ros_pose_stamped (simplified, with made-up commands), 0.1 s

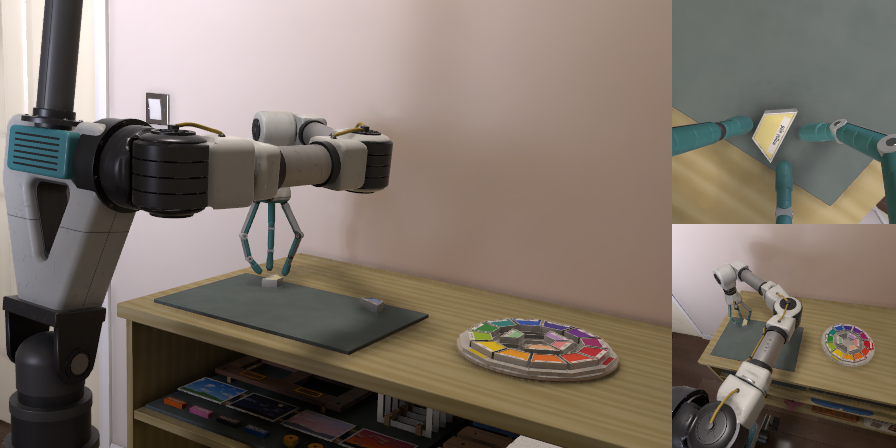R 595 60 44, 0 0 -100, -12 99 0, 42, tips 0 -38 199, 19 11 199, -19 11 199. Base. Camera -776 -1072 494, 80 56 -19, 58 -81 4
pose: {position: {x: 0.5949, y: 0.0604, z: 0.0444}, orientation: {x: 0.058, y: -0.998, z: 0.001, w: 0.001}}
gripper: {position: 0.0420}
thumb: {thumb_x: 0.0000, thumb_y: -0.0382, thumb_z: 0.1990}
index: {index_x: 0.0192, index_y: 0.0108, index_z: 0.1992}
middle: {middle_x: -0.0190, middle_y: 0.0110, middle_z: 0.1993}
base: {forward: 0.0000, left: 0.0000, turn_left: 0.000}

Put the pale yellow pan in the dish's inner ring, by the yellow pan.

pose: {position: {x: 0.5947, y: 0.0576, z: 0.0342}, orientation: {x: 0.089, y: -0.996, z: 0.001, w: 0.001}}
gripper: {position: 0.0421}
thumb: {thumb_x: 0.0000, thumb_y: -0.0380, thumb_z: 0.1990}
index: {index_x: 0.0191, index_y: 0.0108, index_z: 0.1992}
middle: {middle_x: -0.0192, middle_y: 0.0108, middle_z: 0.1994}
base: {forward: 0.0000, left: 0.0001, turn_left: 0.000}
